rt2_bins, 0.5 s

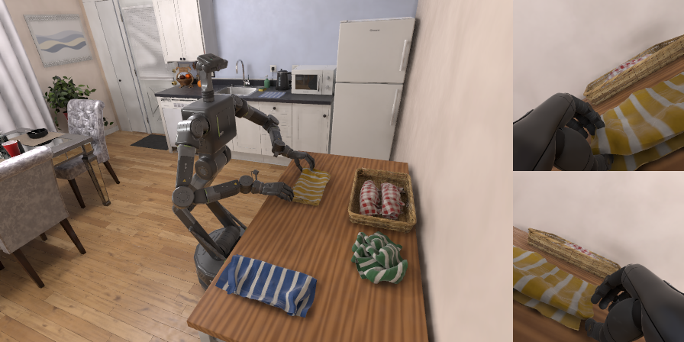R 479 -151 890, 59 30 -75, 79 1 62, 21, tips 15 28 124, 21 65 125, 4 65 125, -13 65 122, -27 67 109. L 506 140 895, 56 -17 -81, -83 0 -56, 32, tips 15 -24 124, 21 -71 126, 4 -70 125, -12 -71 121, -27 -72 110. Base. Camera 825 -1260 1674, -37 80 -48, 92 39 -6

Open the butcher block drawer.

0 113 108 144 128 128 128 197 128 128 128 128 128 128 128 128 128 128 128 128 128 128 128 86 128 130 128 129 128 171 128 128 128 128 128 128 128 128 128 128 128 128 128 128 128 128 128 128
